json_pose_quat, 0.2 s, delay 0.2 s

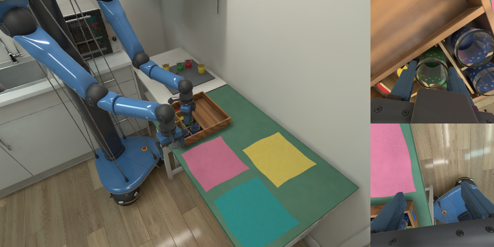R 636 -151 162, 0 0 -100, -50 -87 0, 94. L 559 132 75, 1 0 -100, 24 -97 0, 54. Base. Camera 1019 -601 920, -39 58 -71, 87 49 -7
{"right": {"position": [0.636, -0.151, 0.162], "rotation": [0.001, 0.966, -0.258, -0.001], "gripper": 0.094}, "left": {"position": [0.559, 0.132, 0.075], "rotation": [0.001, -0.993, -0.121, -0.003], "gripper": 0.054}, "base": [0.000, 0.000, 0.000]}

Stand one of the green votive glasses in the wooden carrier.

{"left": {"position": [0.559, 0.132, 0.074], "rotation": [-0.002, -0.993, -0.121, 0.000], "gripper": 0.068}}
